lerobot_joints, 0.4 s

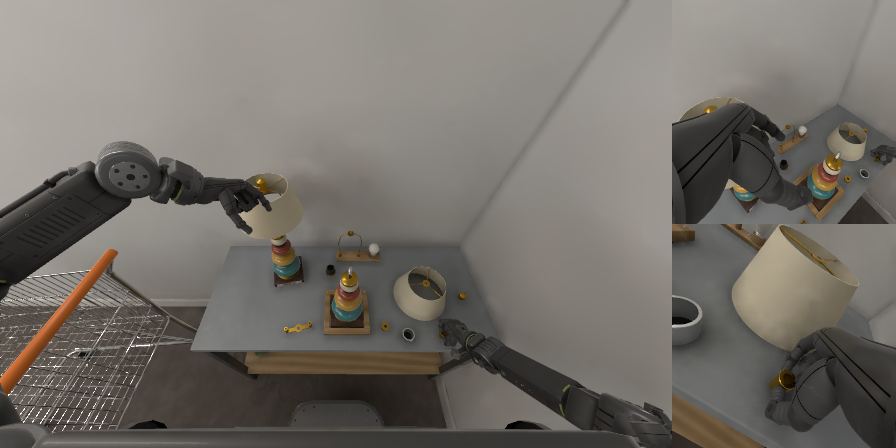R joints 5 48 -55 61 -145 -2 -141, 369 -371 14, 0 18 -98, 100 -1 0, 7, tips 15 24 91, 16 51 92, 5 36 58, -8 34 52, -17 33 47. L joints 58 68 -48 121 97 -61 45, 446 158 530, -28 -56 -78, -95 30 12, 40, tips 13 -3 105, 12 -75 106, 6 -36 62, -8 -34 55, -18 -33 50. Torso joints 929. Base. Head 0 48. Camera 132 0 858, 67 0 -74, 0 -100 0
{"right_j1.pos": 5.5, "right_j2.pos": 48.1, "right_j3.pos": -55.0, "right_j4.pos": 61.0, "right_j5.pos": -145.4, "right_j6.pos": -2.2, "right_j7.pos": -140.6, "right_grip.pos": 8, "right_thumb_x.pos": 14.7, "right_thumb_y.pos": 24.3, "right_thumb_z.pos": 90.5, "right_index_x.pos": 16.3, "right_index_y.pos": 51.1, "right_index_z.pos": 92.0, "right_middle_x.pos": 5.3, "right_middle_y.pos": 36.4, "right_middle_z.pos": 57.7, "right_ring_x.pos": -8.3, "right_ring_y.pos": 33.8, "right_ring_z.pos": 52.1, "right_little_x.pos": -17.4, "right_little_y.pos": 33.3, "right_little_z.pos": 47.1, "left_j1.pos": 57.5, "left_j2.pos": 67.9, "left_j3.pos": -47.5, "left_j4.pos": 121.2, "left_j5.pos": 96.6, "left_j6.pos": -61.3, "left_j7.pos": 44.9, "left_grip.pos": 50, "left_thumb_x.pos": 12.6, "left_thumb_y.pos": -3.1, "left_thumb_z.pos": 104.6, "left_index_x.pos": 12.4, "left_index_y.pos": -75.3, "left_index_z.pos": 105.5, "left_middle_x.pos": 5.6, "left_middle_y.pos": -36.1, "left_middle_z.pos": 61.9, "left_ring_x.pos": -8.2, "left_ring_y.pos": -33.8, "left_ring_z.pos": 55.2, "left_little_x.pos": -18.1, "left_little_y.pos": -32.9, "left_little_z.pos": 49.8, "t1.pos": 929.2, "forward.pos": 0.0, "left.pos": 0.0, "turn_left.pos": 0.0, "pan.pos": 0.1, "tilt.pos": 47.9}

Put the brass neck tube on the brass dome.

{"right_j1.pos": 0.9, "right_j2.pos": 51.4, "right_j3.pos": -48.4, "right_j4.pos": 69.5, "right_j5.pos": -146.0, "right_j6.pos": 2.6, "right_j7.pos": -141.5, "right_grip.pos": 0, "right_thumb_x.pos": 15.5, "right_thumb_y.pos": 32.1, "right_thumb_z.pos": 87.3, "right_index_x.pos": 16.7, "right_index_y.pos": 43.2, "right_index_z.pos": 88.1, "right_middle_x.pos": 5.3, "right_middle_y.pos": 36.4, "right_middle_z.pos": 54.0, "right_ring_x.pos": -8.2, "right_ring_y.pos": 33.7, "right_ring_z.pos": 49.5, "right_little_x.pos": -17.4, "right_little_y.pos": 33.1, "right_little_z.pos": 44.5, "left_j1.pos": 57.6, "left_j2.pos": 67.8, "left_j3.pos": -47.5, "left_j4.pos": 121.1, "left_j5.pos": 96.6, "left_j6.pos": -61.3, "left_j7.pos": 44.8, "left_grip.pos": 50, "left_thumb_x.pos": 12.5, "left_thumb_y.pos": -3.2, "left_thumb_z.pos": 104.6, "left_index_x.pos": 12.5, "left_index_y.pos": -75.2, "left_index_z.pos": 105.5, "left_middle_x.pos": 5.6, "left_middle_y.pos": -36.1, "left_middle_z.pos": 62.0, "left_ring_x.pos": -8.2, "left_ring_y.pos": -33.8, "left_ring_z.pos": 55.4, "left_little_x.pos": -18.0, "left_little_y.pos": -32.9, "left_little_z.pos": 49.9, "t1.pos": 929.2, "forward.pos": 0.0, "left.pos": 0.1, "turn_left.pos": 0.0, "pan.pos": 0.1, "tilt.pos": 47.9}
